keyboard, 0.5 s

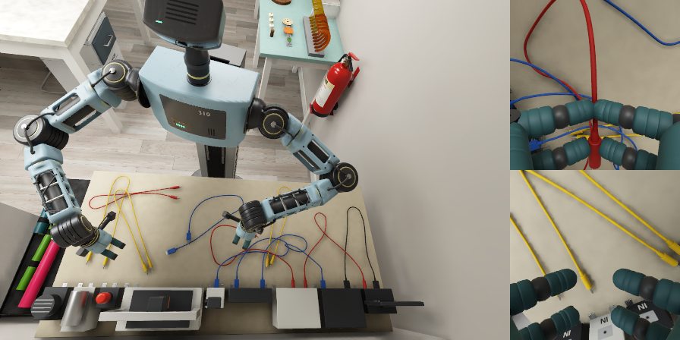R -391 883 136, 0 100 0, 90 0 -43, 26, tips 19 -21 109, 19 21 109, -19 21 109, -19 -21 109. L 76 849 183, 0 100 0, 39 0 92, 0, tips 19 5 108, 19 -7 108, -19 -11 108, -19 11 108. Base. Camera 984, 11 88 46, 99 -13 0

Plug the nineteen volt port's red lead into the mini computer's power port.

L> d129 f3 s15 e23
